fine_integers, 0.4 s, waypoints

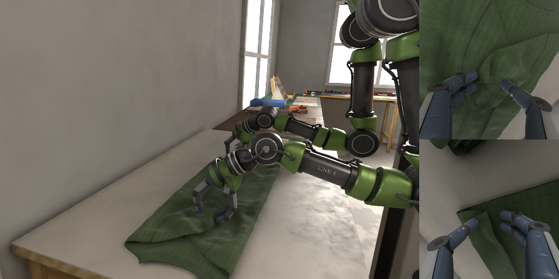R 496 -238 38, 31 0 -95, -91 29 -29, 37, tips 0 -27 145, 12 27 146, -12 26 147. L 422 244 49, 31 0 -95, 92 26 29, 40, tips 0 29 145, 12 -28 146, -12 -28 146. Base. Camera 204 848 431, 34 -90 -27, -94 -35 2
49559,-23772,3768,-17145,23118,-2684,3687,0,-2744,14518,1151,2670,14645,-1152,2636,14664,42248,24405,4901,17484,22912,2726,3954,0,2883,14522,1151,-2800,14642,-1152,-2764,14639,0,0,0

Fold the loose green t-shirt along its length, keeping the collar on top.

49877,-23831,3930,-17302,23320,-2497,3723,0,-2736,14523,1151,2708,14612,-1151,2623,14670,42192,24425,4864,17651,23108,2583,3991,0,2891,14517,1152,-2763,14634,-1152,-2751,14645,-11,-3,0
